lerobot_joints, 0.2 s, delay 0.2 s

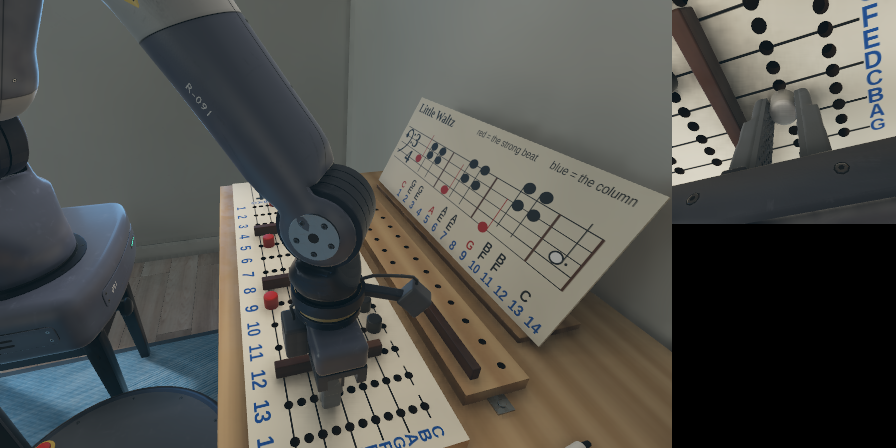R joints 32 49 94 0 37 -31, 426 -234 18, 0 0 -100, -2 -100 0, 20. Torso joints 507. Base. Camera 359 -481 383, 25 83 -50, 96 -28 1
{"j1.pos": 32.5, "j2.pos": 49.3, "j3.pos": 93.7, "j4.pos": -0.2, "j5.pos": 37.1, "j6.pos": -31.4, "grip.pos": 18, "t1.pos": 506.5, "forward.pos": 0.0, "left.pos": 0.0, "turn_left.pos": 0.0}

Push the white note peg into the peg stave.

{"j1.pos": 32.5, "j2.pos": 49.5, "j3.pos": 93.6, "j4.pos": -0.1, "j5.pos": 36.9, "j6.pos": -31.5, "grip.pos": 32, "t1.pos": 506.2, "forward.pos": 0.1, "left.pos": 0.0, "turn_left.pos": 0.0}
